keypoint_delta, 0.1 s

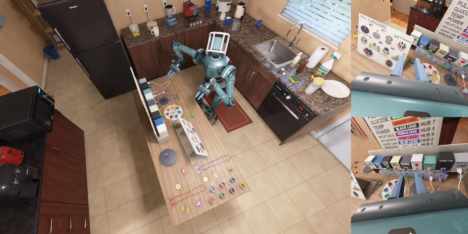R -159 1158 1279, -69 42 -59, -65 0 76, 27. L 124 1155 942, -69 43 -59, -65 0 76, 27. Base. Camera 1508, -7 84 53, 100 8 0

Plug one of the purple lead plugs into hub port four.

R504498499500500500500499500 L505500499498498500498499500 B469522543
